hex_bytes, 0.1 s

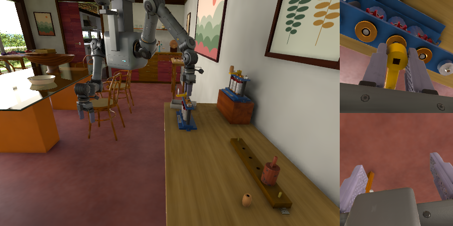R -534 519 1048, 0 100 0, -88 0 47, 94. L 123 314 1042, 0 100 0, 30 0 -96, 29. Base. Camera 1303, 1 40 92, 100 -4 0

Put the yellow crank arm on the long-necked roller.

8008008008008008000007FF80181E800800800D2A800800800
